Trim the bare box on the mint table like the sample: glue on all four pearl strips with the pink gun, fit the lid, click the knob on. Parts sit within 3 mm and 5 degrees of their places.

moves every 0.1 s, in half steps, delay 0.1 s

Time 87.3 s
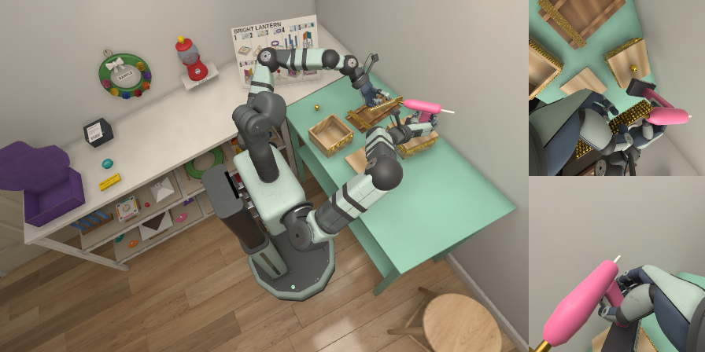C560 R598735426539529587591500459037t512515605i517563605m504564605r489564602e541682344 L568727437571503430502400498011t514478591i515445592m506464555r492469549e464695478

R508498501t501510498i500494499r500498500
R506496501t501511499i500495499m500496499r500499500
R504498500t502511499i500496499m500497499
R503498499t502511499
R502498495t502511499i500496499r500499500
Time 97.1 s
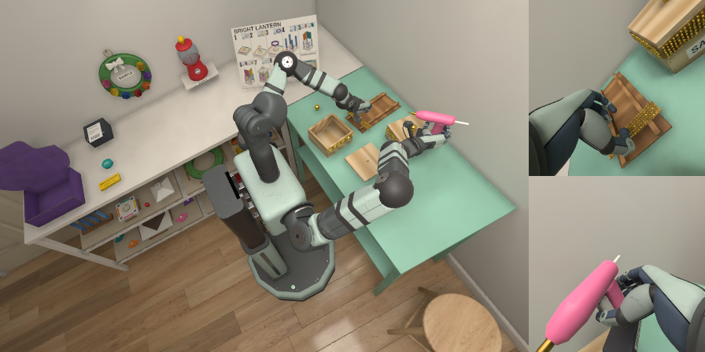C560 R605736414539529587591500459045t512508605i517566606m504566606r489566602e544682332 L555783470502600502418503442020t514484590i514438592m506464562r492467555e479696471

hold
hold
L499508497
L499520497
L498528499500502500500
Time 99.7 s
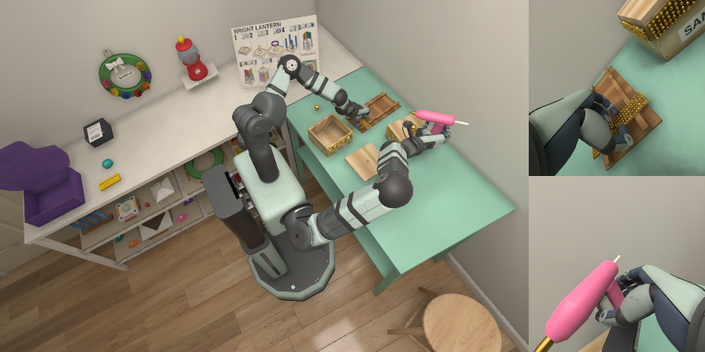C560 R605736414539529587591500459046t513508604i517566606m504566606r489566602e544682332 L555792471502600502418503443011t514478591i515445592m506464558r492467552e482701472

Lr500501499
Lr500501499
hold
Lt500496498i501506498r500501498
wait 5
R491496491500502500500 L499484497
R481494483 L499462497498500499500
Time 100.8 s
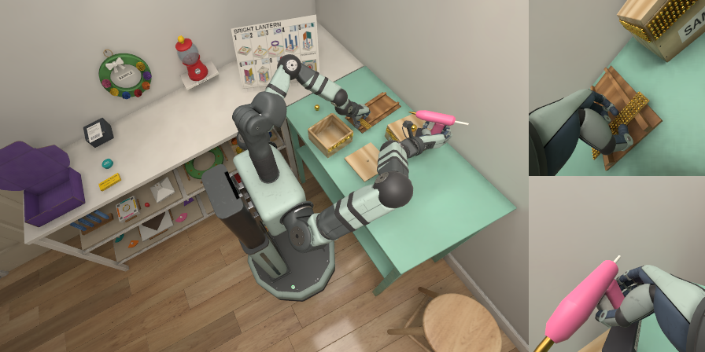C560 R605736414539529587591500459046t513508604i517566606m504566606r489566602e544682332 L555792471502600502418503443011t514478591i514445592m506464557r492468549e482701472

R472492474498500499500 L501434492491494491500
R467492470498500499500t500511499 L500416485478484481500e456478515
R466492474497502501500 L506412472457472470500e441492531
R465494480 L509418465437464464500e435508537
R464496486497500501500 L513422460424458464500e441518535
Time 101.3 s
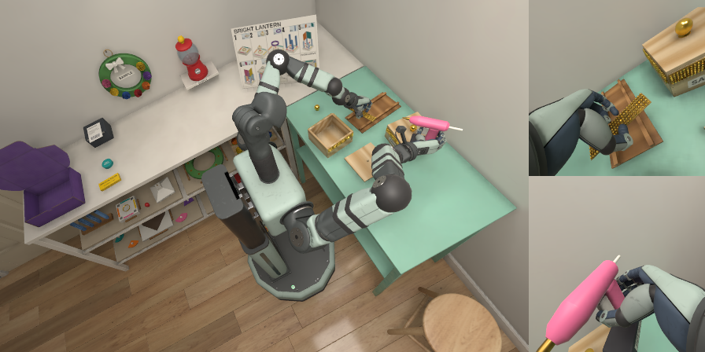C560 R598735407540531586591500458045t512509604i517566606m504566606r489567602e541678328 L556773466519596481427501431011t514478591i514445592m506464557r492468549e472695475

R467496490 L513426460419458471500e449524530
R470496493 L515428456417462481500
R470496498 L514430454413464488500
R472496505t502510500 L514430454411464498500
R474498508 L515430456410466506500
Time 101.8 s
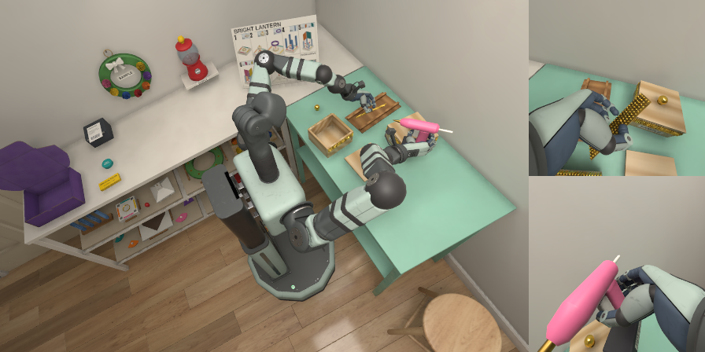C560 R590735406540532586591499458045t512509604i517566606m504566606r489567602e538675329 L561753453551555434452455425011t514478591i514445592m506464557r492468549e460700482

R477498512 L515432456412468516500
R482498512499502502500 L514432454413470523500
R482498512 L516432450416470533500
R482496512500500500500 L515434452421474540500
R485498509 L511446461438480536500
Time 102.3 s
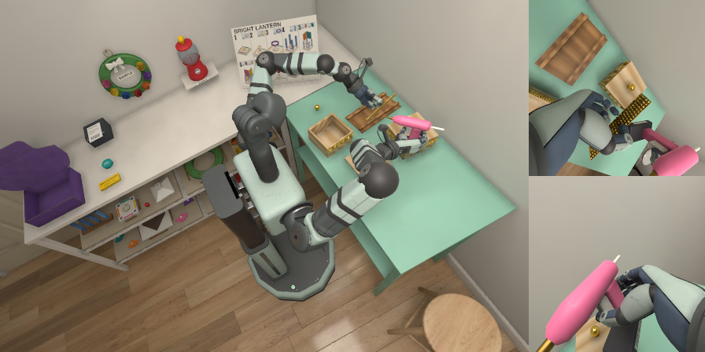C560 R584735410540533585590500457046t512508605i517566606m504566606r489567602e535674335 L566734441567510426484405473011t514478591i514445592m506464557r492468549e461702483

R490498507 L508460473459486528500
Rt503511499 L503480484477494516500
L501492494
hold
hold
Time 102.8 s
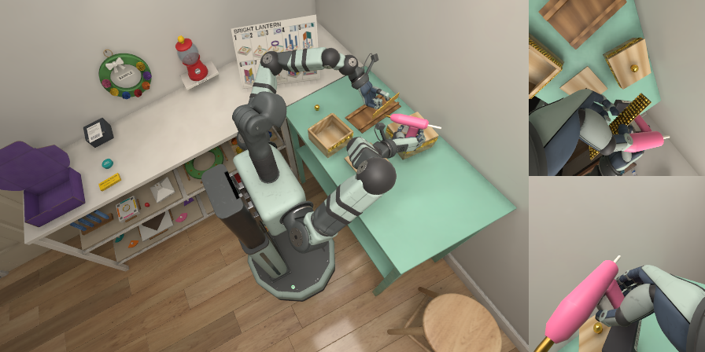C560 R583735411540533586591500458045t513508605i517566606m504566606r489567602e534674338 L568727437571503430503400499011t514478591i514445592m506464557r492468549e465701481

hold
R497498497 B498494506
B493483519
B489470533
B485459545
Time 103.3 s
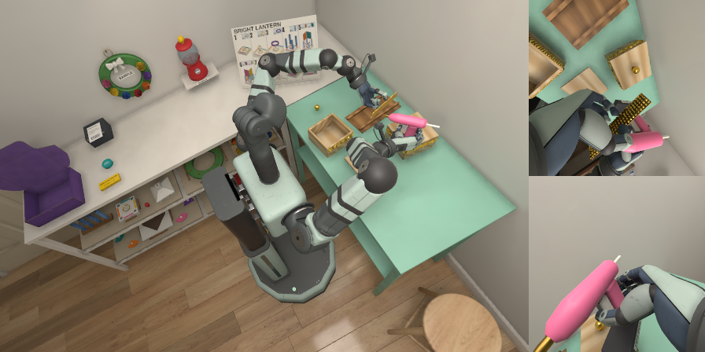C560 R582735413537533587592500461045t513509605i517566606m504566606r489567602e535674337 L566727438574502433502400499011t514478591i514445592m506464557r492468549e463701478

B482450554
B480443563
B479439567
B479438569
B480439567
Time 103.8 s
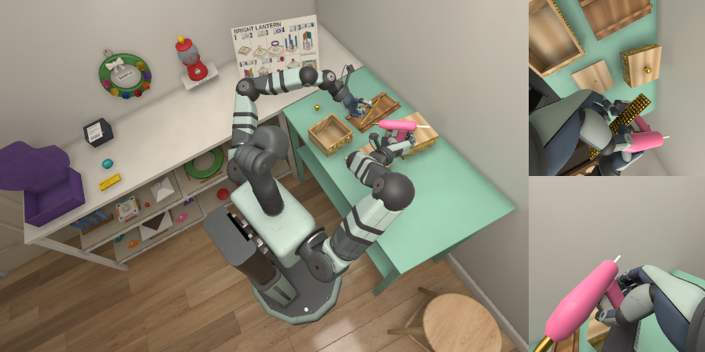C560 R573735409518533593598500481045t513509605i517566606m504566606r489567602e542674327 L552727430586503450502400499011t514478591i514445592m506464557r492468549e443701451

B481443564
Rt500510499 B483450556
B485459546
L497500501 B489470533
B493483520
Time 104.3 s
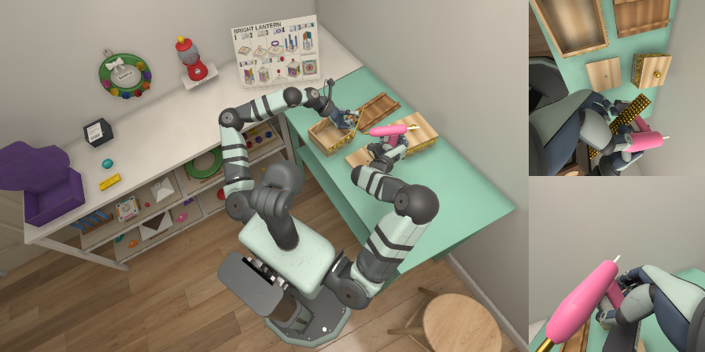C560 R565735405498532595600500502046t512508605i517566606m504566606r489567602e553674319 L541726421595503469503400499011t514478591i514445592m506464557r492468549e429701418

hold
hold
hold
hold
hold
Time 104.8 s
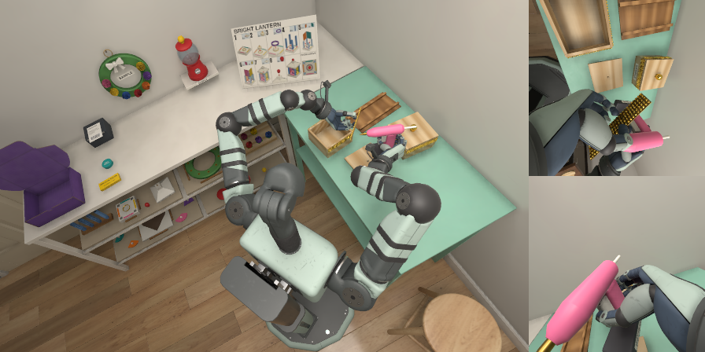C560 R564735406496533594600500504046t512508604i517566606m504566606r489567602e554674318 L538727422596502471503400500011t514478591i514445592m506464557r492468549e427701413

Rt502511499
hold
hold
R486498498
R475500498
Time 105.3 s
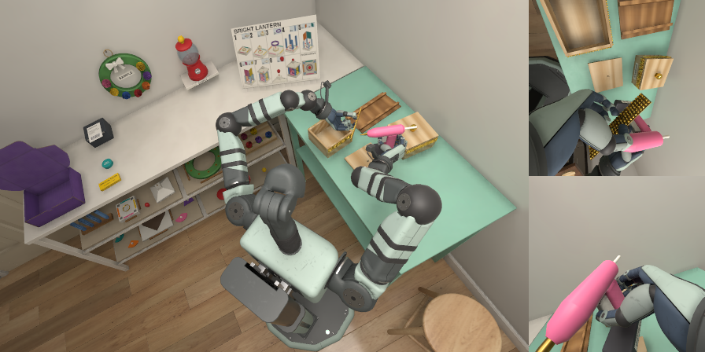C560 R564735405496533594600500504045t512509604i517566606m504566606r489567602e554674317 L539727421596503471503400500011t514478591i514445592m506464557r492468549e427701413

R479498497
R493498497
R500498496
hold
Rt503513499i500494499m500495499
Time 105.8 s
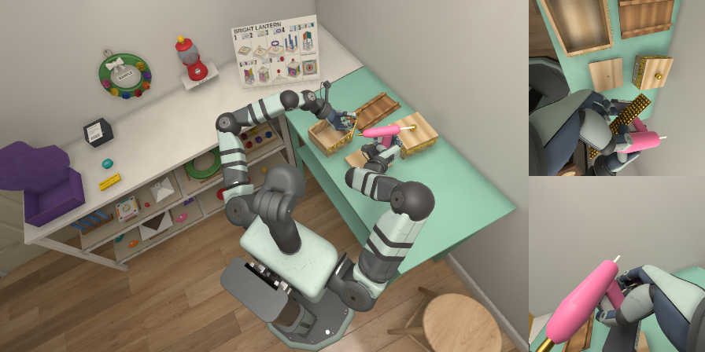C560 R561735405496533594600500504045t513509604i517566606m504566606r489567602e551674319 L539727421596503471503400500011t514478591i514445592m506464557r492468549e427701413

Rt503522497i500490498m500493498
R497496497t504531493i500484496m500490497r501497500
R498496499t504533491i500483496m500490497r501496500
R502498505t503530492i500483496m500490497
R509500519t503526493m500490498r500496499
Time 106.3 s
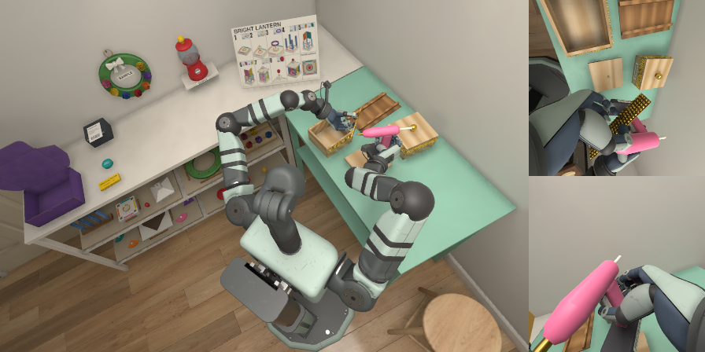C560 R560735406496533594600500504036t514516604i518564605m503564605r490565602e551673319 L539727421596503471503400500011t514478591i514445592m506464557r492468549e427701413

R515500531r500496499
R518498539r500496499
R518496539
R515498540
R516498538
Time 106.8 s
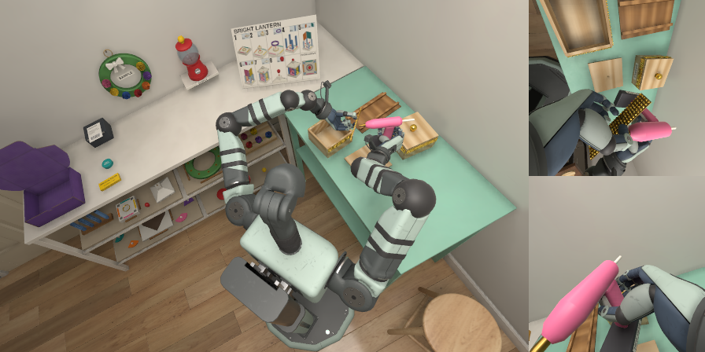C560 R564735415496533594600500504036t514515604i518563605m503563605r490563602e553677322 L539727421596503471503400500011t514478591i514445592m506464557r492468549e427701413

R516498538
R515498535
R512498527
R509496519t501527492
hold
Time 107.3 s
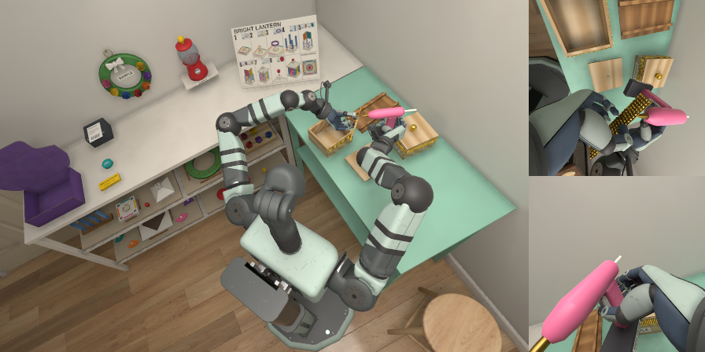C560 R568735425496533594600500504036t514515604i518563605m503563605r490563602e554681326 L539727421596503471503400500011t514478591i514445592m506464557r492468549e427701413

hold
R500498496
hold
Rt502523494i499486498m501492498
R502496501t501518496i499489498m501494498r500498500
R505496504t501514498i500492499m501495499r500499500
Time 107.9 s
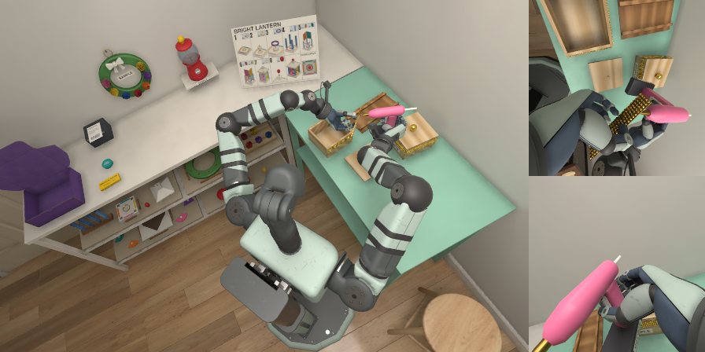C560 R568735426496533594600500504036t513515604i518563605m503563605r490563602e554681327 L539727421596502471503400500011t514478591i514445592m506464557r492468549e427701413

R504498506t500512498i500493499m500496499 L500498496
R504498506t500511498i500494499m500496499r500499500
R503498503t501511498i500495499m500496499r500499500
R504498502t501511499i500495499m500497499
R502498501t501511499i500495499r500499500
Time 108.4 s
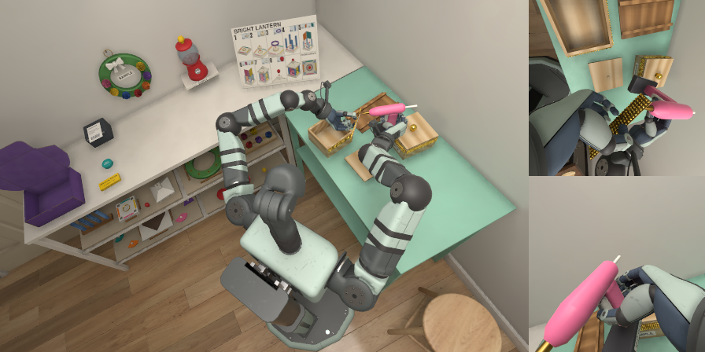C560 R569735428496533594600500504042t512510605i517564605m503564605r489565602e554682328 L539727421596503471503400500011t514478591i514445592m506464557r492468549e427701413

R504498500t501511499i500495499
R518498493t502511499r500499500
R533498484i500496499
R526496485i500496500r500499500
Rt501511499
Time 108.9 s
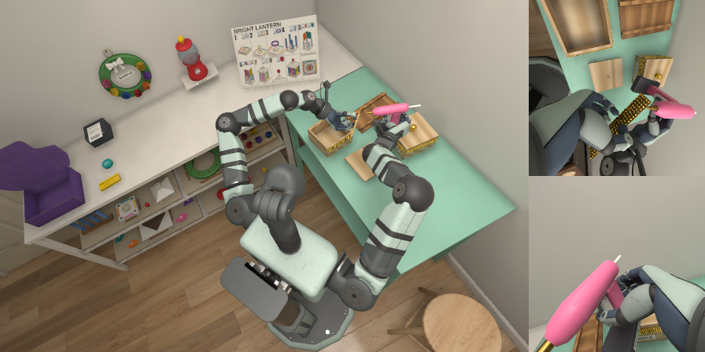C560 R573736428496533594600500504044t512509605i517565605m503565605r489566602e556683327 L539727421596502471502400500011t514478591i514445592m506464557r492468549e427701413

Rt501510499r500499500
R497498497
L496500500
R502498495 L477514507500494500500
R508496492 L455532517500488500500
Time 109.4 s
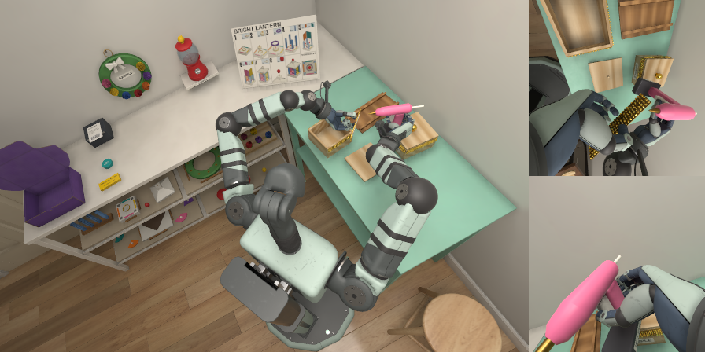C560 R574735427496533594600500505045t513508604i517566606m503566605r489566603e557682326 L538727421596502471503400500011t514478591i514445592m506464557r492468549e427701413

R509496491 L428550529500484500500
R509496491 L411564537502480501500
R509498491 L403572542502476501500
R511498490 L403572540500474500500
R514498489 L407576533500466500500
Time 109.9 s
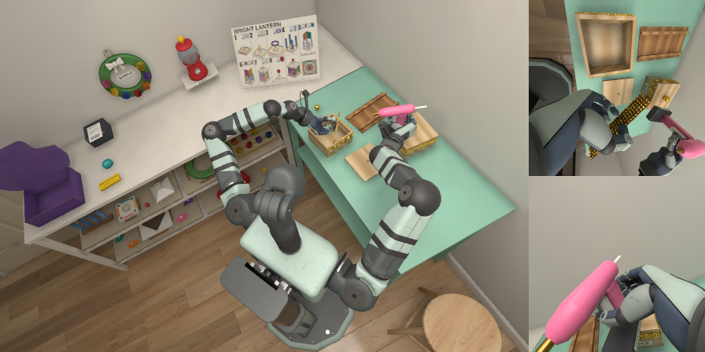C560 R577735426496533594600500505045t512508604i517566606m503566605r489566603e558682324 L520741430599503487503400500011t514478591i514445592m506464557r492468549e409710411

R514496489 L411584524502452501500
R514496489 L420592508502436501500
R514496489 L431596498502424501500
R514498489 L453598497502424501500
R513500490501500498500 L471594500502434501500
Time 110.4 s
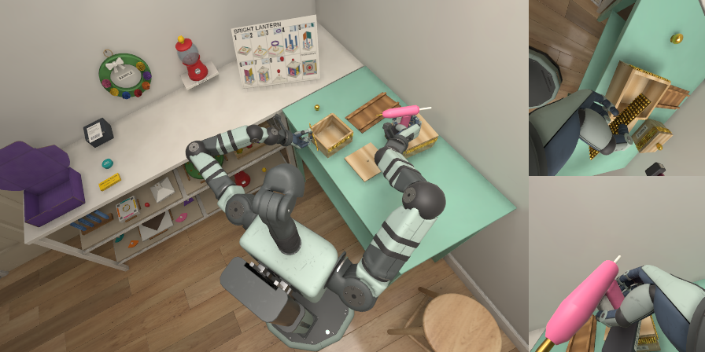C560 R580735424496533594600500505045t512508604i517566606m503566605r489566603e561682322 L497764438594502534502400501011t514478591i514445592m506464557r492468549e390724402

R510500493 L493574506502460501500
R507500494 L506548507500484500500
L507522505
hold
L499496497502500501500
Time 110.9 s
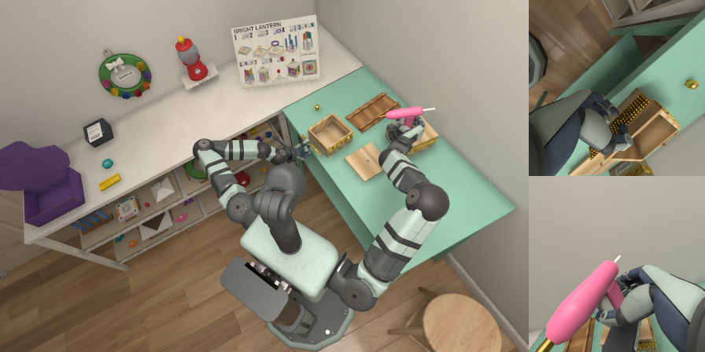C560 R582736423496533594600499505045t512508604i517566606m503566605r489566603e562682321 L495781440579503562502400501011t514478591i514445592m506464557r492468549e396726407

R500496496
L501498498
L503498499
L507498503501500498500
L515498506
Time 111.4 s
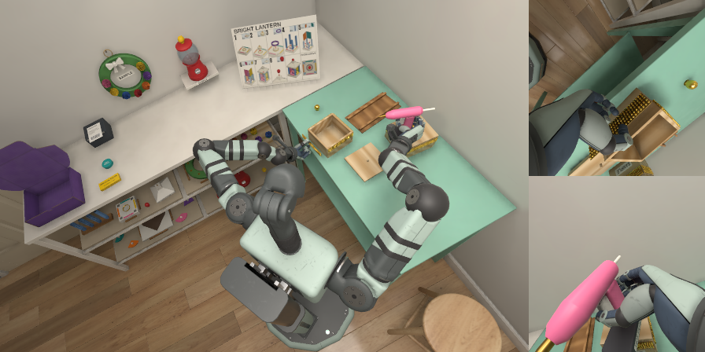C560 R582736423496533594600499505045t512508604i517566606m503566605r489566603e562682321 L495781440578502562503400501011t514478591i514445592m506464557r492468549e396726407

L519500511
L523498512502498501500e528504517
L518498508e524502515
L511498505
L504496502501500498500
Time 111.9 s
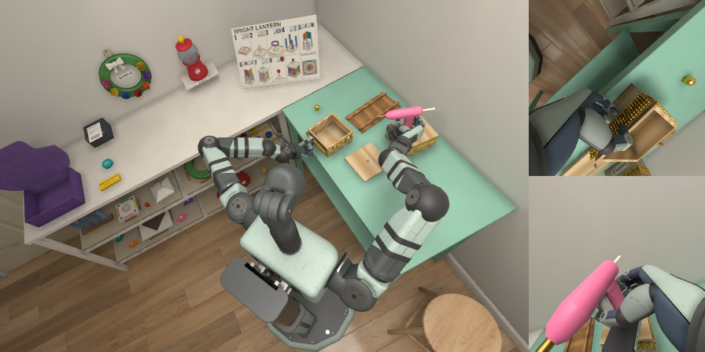C560 R582736423496533594600499505045t512508604i517566606m503566605r489566603e562682321 L499781443578502563502400500011t514478591i514445592m506464557r492468549e401726410

hold
hold
hold
L503498497
hold
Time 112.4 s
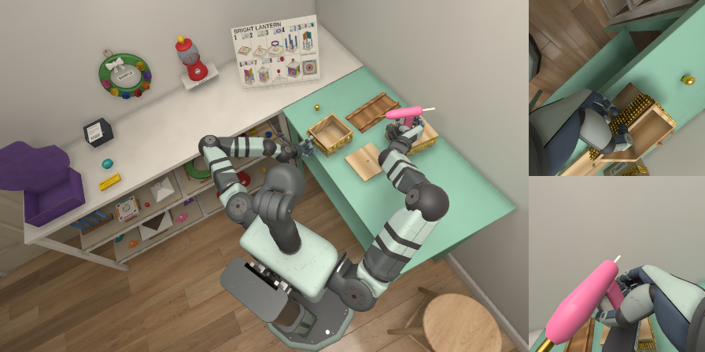C560 R582736423496533594600499505045t512508604i517566606m503566605r489566603e562682321 L500781444578501563501400500011t514478591i514445592m506464557r492468549e401726410

L505498498
L504498500
L504498502
L505498502
L506498501
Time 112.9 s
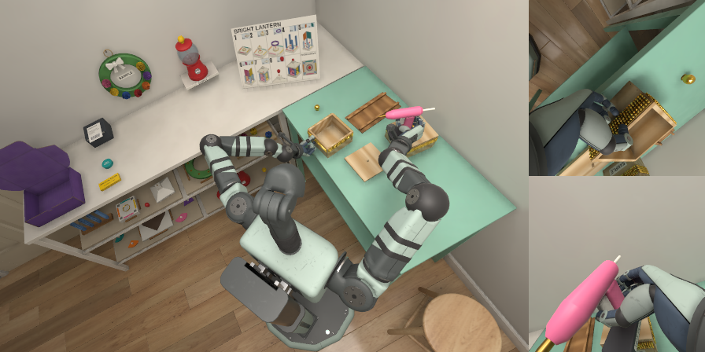C560 R582736423496533594600499505045t512508604i517566606m503566605r489566603e562682321 L501781444578501563501400500011t514478591i514445592m506464557r492468549e402726411

L507498499
L502498496
L497498497
L493498495
L492498492
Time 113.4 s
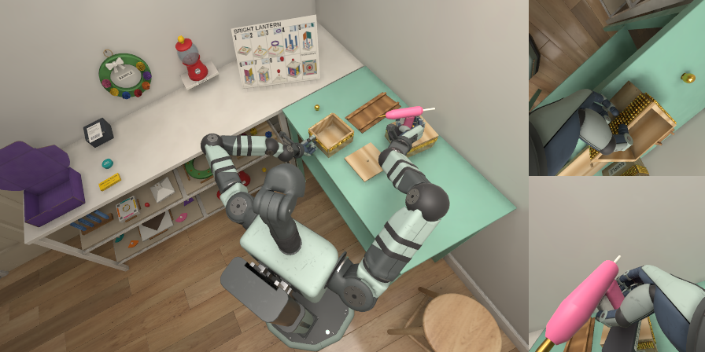C560 R582736423496533594600499505045t512508604i517566606m503566605r489566603e562682321 L502781445578501563501400500011t514478591i514445592m506464557r492468549e403726411

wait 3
Lt500497498i501505498
Lt500499499i500502499
Lt500501500i500499500
hold
Lt500502500i500498500
Lt500503500i500496500m500500501r500500502
Lt499506500i499493499m500500503r500499504
Lt499504500m500500504
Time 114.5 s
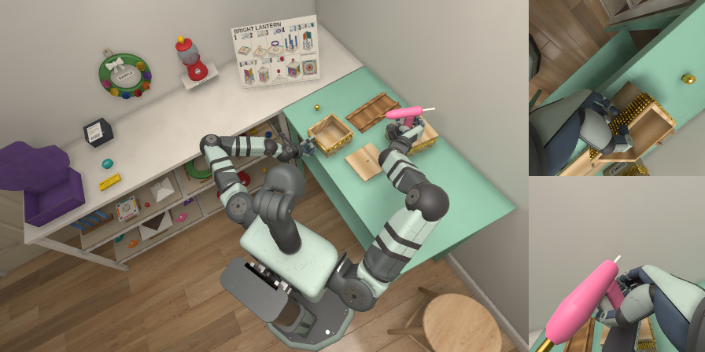C560 R582736423496533594600499505045t512508604i517566606m503566605r489566603e562682321 L501781444578501563501400500014t514480591i514443592m506464557r492468549e402726411

Li499497500m500500504r500499503
Li500499500r500499503
L498498495
L491498490m500500501r500499502
L485494485501502503500
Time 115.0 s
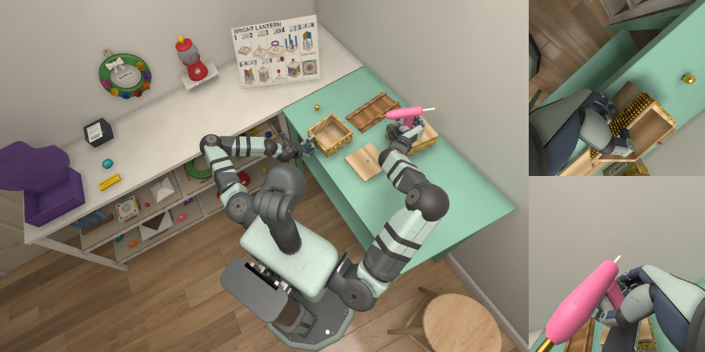C560 R582736423496533594600499505045t512508604i517566606m503566605r489566603e562682321 L501781444578501563501400500020t513484591i514438592m506464561r492467554e402726410

L475480478508510508500
L470464474515522515500
L483454484528540526500
L502450496538554532500
L513450506543562536500
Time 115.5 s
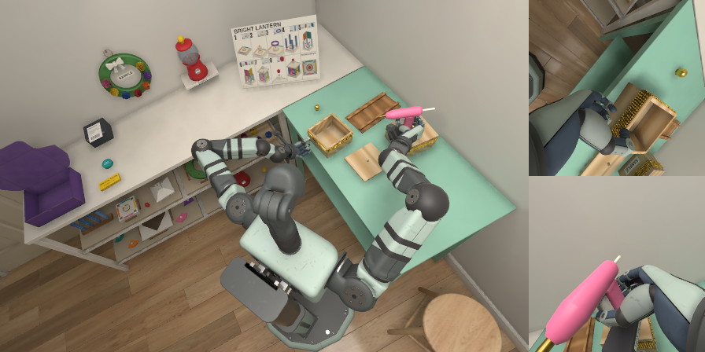C560 R582735423496533594600499505045t512508604i517566606m503566605r489566603e562682321 L496775439587504550511401488020t513484591i514438591m506464562r492466555e394725406

L516450507547566538500
L518450508547568536500
L519450506548570534500
L522450505549570533500
L525452502550570531500
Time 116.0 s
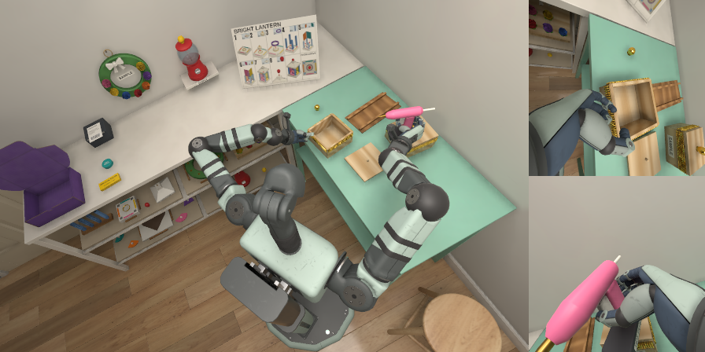C560 R582736423496533594600499505045t512508604i517566606m503566605r489566603e562682321 L500763440597525498519423439020t513484591i514438591m506464562r492466555e394720405

L533460499551570529500
L540472494551570527500
L550484487550572525500e560470522
L557494479551572523500
L570508470550572520500
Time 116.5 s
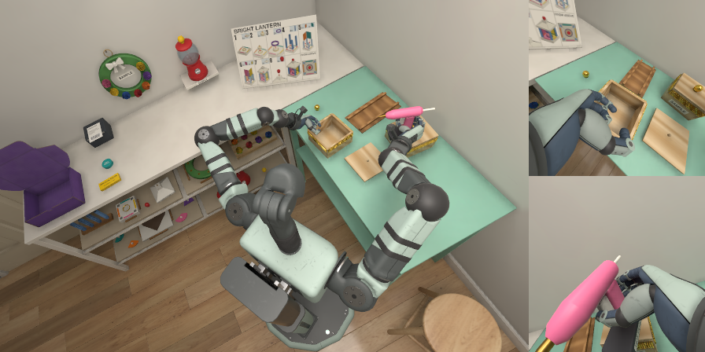C560 R582736423496533594600499505045t512508604i517566606m503566605r489566603e562682321 L508756438572558461484460410020t513484591i514438591m506464562r492466555e405711409

L580520463550572520500
L584530458551574518500
Rt502511500m500497500 L587534456550574516500
L586534455549574513500
L586534455550574511500
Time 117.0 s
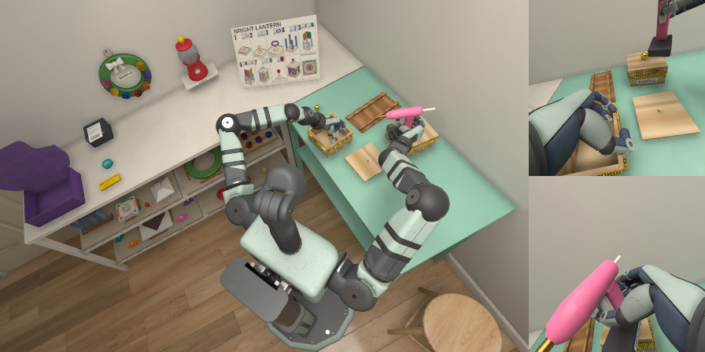C560 R582736423496533594600499504045t512508604i517566606m503566605r489566603e561682321 L528763430530587460431492428020t513484591i514438591m506464562r492466555e429703414

L584536454550574511500e609498491
L580540452549572508500
L571552457543566506500
L559560465535556505500
L534556478521534503500
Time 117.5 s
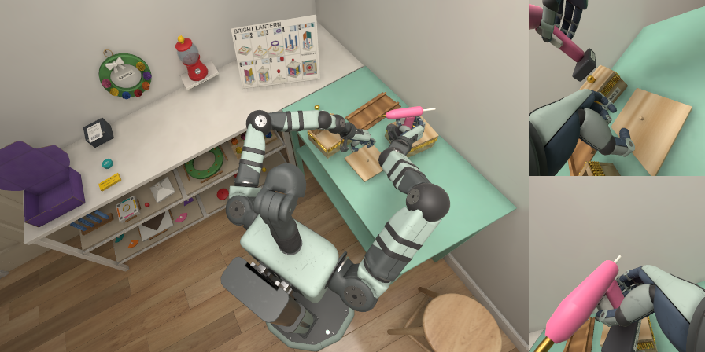C560 R582736423496533594600499505046t513508605i517566606m503566606r489566603e562682321 L549774419504599491401503485020t513484591i514438591m506464562r492466555e456702411

L511542490
L499522497503502499500
hold
hold
hold
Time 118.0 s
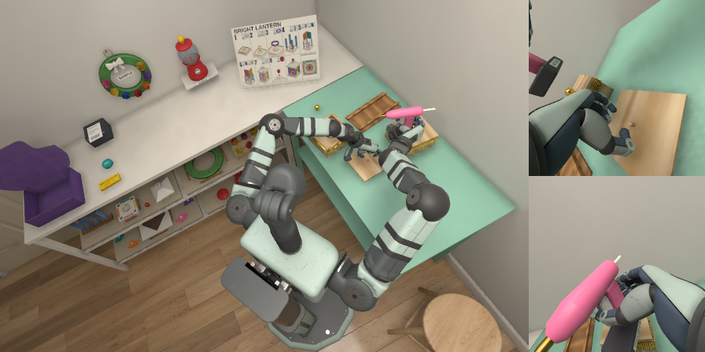C560 R582736423496533594600499505046t513508605i517566606m503566606r489566603e561681321 L553784417502600500400502501020t513484591i514438591m506464562r492466555e464706409

L498498499
hold
hold
L496498500
hold
hold
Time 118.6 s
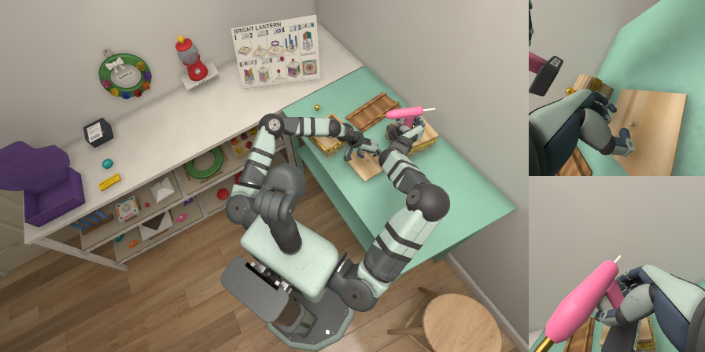C560 R582736423496533594600499505046t513508605i517566606m503566606r489566603e562682321 L553784417502600500400502501020t513484591i514438591m506464562r492466555e464706409

hold
L501506498
L503514499
L503524499
L503526499501500498500
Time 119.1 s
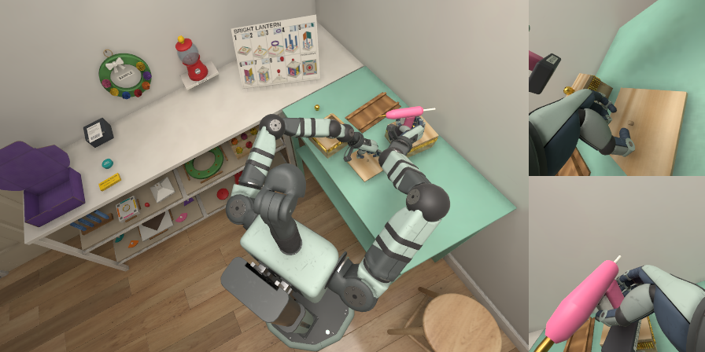C560 R582736423496533594600499505046t513508605i517566606m503566606r489566603e562682321 L554786418502600500400502501020t513484591i514438591m506464562r492466555e464707409

L501526498
L501522498
L499516497
L499510497
hold
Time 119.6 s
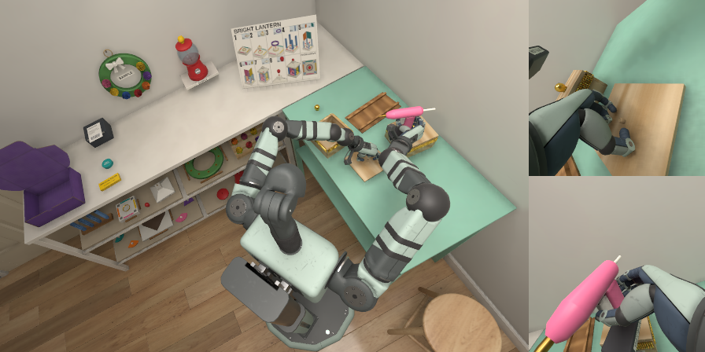C560 R582736423496533594600499505046t513508605i517566606m503566606r489566603e562682321 L554792418503600501400503501020t513484591i514438591m506464562r492466555e466711410

Rt500511499m501496499
hold
hold
hold
hold
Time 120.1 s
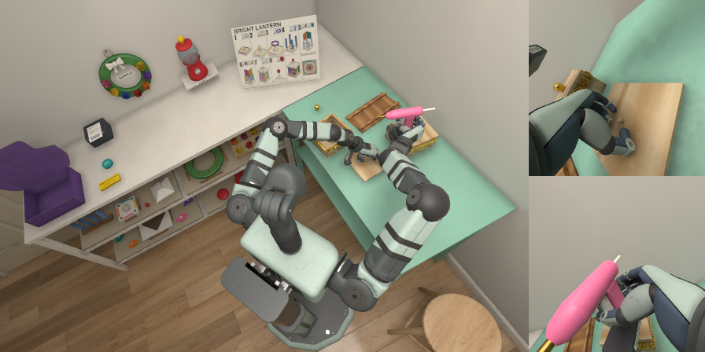C560 R582736423496533594600499505045t512508605i517566606m504566606r489566603e562682321 L554792418503600501400503501020t513484591i514438591m506464562r492466555e466711410

L499498497
hold
Rt502510499r500499499
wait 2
Lt501496500i500503500
Lt501495500i500505500
L496498498t501495500
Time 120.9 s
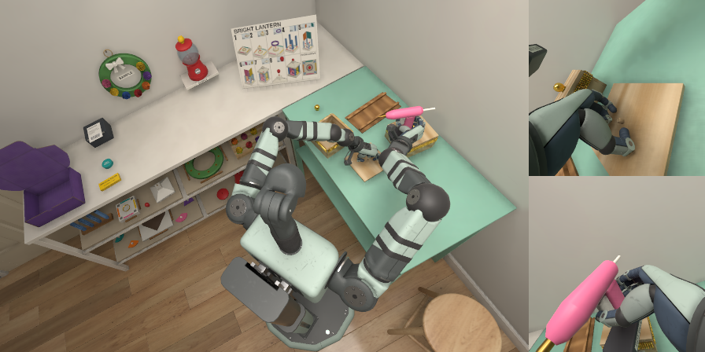C560 R582736423496533594600499505046t512508605i517566606m504566606r489566602e562682321 L554792418503600501400503501018t514482591i514439591m506464562r492466555e466711410

Li501505500
Li500505500
Lt500499500i500505500
Lt500498500i500505500
Lt500497500i500505500
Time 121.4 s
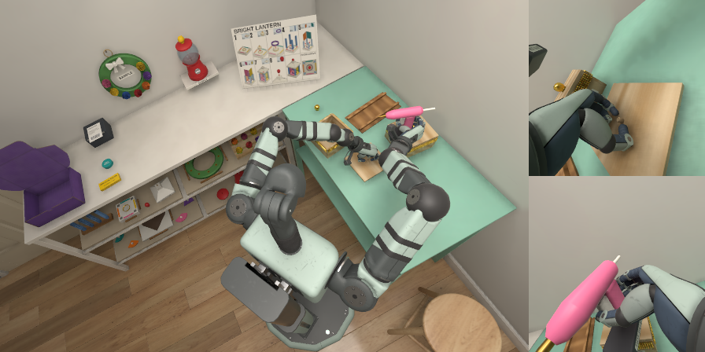C560 R582736423496533594600499505046t512508605i517566606m504566606r489566602e562682321 L554792418503600501400503501010t514478591i515446592m506464562r492466555e466711410

Lt500496500i500505500
Lt500496500i500505500
Lt500496500i500505500
Li500505500
Lt500497500i500501500
